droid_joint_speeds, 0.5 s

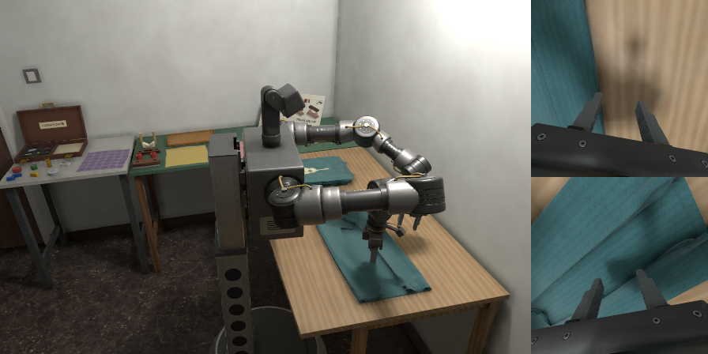R joints 101 17 -117 126 -61 -7 32, 402 -121 70, 2 6 -100, -30 -95 -6, 51. L joints 99 -11 -128 57 -64 32 59, 591 24 73, -8 5 -100, 98 -19 -9, 52. Torso joints 694. Base. Camera -64 -1235 1044, 6 87 -48, 100 -9 -4

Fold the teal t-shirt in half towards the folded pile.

[-0.01, -0.02, 0.01, -0.02, 0.01, 0.02, -0.10, 0.53, -0.04, -0.08, -0.11, -0.23, 0.07, 0.15, -0.16, 0.53, 0.000, 0.000, 0.000, 0.000]
